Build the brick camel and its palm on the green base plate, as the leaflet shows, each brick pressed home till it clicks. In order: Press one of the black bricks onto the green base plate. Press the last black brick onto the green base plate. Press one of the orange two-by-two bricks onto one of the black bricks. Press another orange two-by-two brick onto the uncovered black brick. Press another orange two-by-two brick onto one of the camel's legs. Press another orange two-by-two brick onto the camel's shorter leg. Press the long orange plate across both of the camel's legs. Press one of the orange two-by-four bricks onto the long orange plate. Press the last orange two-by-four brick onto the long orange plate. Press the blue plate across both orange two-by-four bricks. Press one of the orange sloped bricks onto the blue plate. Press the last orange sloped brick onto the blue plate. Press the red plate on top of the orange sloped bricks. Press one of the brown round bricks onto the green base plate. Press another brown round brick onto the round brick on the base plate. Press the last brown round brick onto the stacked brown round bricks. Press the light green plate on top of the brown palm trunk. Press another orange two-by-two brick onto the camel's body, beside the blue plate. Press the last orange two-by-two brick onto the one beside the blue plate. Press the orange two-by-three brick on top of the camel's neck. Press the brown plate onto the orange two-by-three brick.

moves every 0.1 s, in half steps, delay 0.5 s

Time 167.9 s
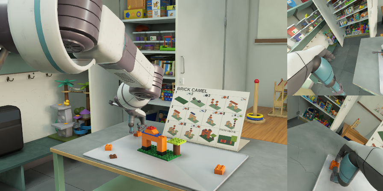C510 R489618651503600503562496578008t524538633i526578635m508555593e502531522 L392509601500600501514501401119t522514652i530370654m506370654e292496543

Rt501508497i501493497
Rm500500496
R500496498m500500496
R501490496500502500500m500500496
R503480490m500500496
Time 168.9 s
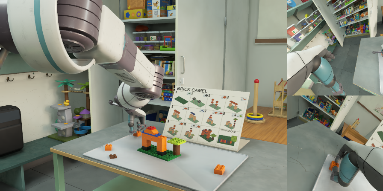C510 R489618651503600503562496578006t524538633i526575635m509554586e503531521 L392509601500600501514501401119t522514652i530370654m506370654e292496543

R534450408502504502500t501507497m500501498e601478432
R534448410502504502500e591478431
R534448412502504500500e583476432
R536450410502504500500e577476431
R534450410502504502500e571476430
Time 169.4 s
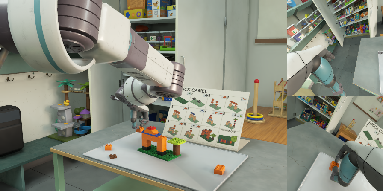C510 R494608639503600506564493576006t524538633i526575635m509554581e523528512 L392509601500600501514501401119t522514652i530370654m506370654e292496543

R536448410502504502500e567472429
R534454408502504502500e562474426
R536464406500504500500e558478424
R537478404502504500500e555482419
R537500400502504500500e549488416
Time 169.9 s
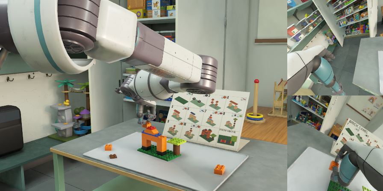C510 R503596615503600509567491574007t524538633i526575635m509555579e547523495 L392509601500600500514500401119t522514652i530370654m506370654e292497543

R534518410502504500500e540496421
R529532428e528500437
R520542450500502500500
R510540471
R504528486
